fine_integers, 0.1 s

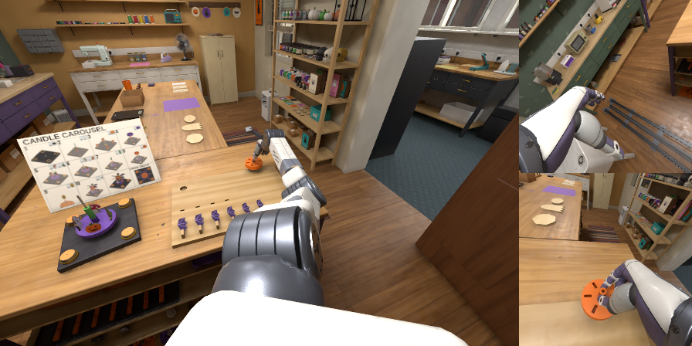R 226 -911 83, 42 1 -91, 5 -100 1, 1, tips 14 35 124, 17 60 126, 6 44 65, -10 41 57, -22 41 52. L 555 313 301, 0 0 -100, -100 0 0, 96, tips 15 12 123, 21 -106 124, 4 -106 125, -13 -107 122, -28 -104 102. Base. Head -81 37. Camera 64 -86 631, 13 -78 -61, -99 -16 0
22559,-91144,8337,30666,808,6714,139,1422,3527,12423,1692,5970,12591,640,4361,6485,-966,4143,5701,-2156,4096,5237,55469,31262,30135,-22217,22210,-2,9600,1505,1196,12309,2111,-10564,12424,402,-10618,12530,-1256,-10691,12154,-2815,-10436,10223,0,0,0,-14080,6514

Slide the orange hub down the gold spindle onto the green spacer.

22724,-90912,8336,30675,807,6711,0,1778,5029,11921,1857,4449,12063,638,4459,6366,-971,4157,5632,-2150,4178,5102,55473,31275,30121,-22218,22210,-3,9600,1503,1196,12309,2112,-10564,12424,402,-10617,12530,-1257,-10692,12154,-2816,-10435,10223,0,0,0,-14059,6516
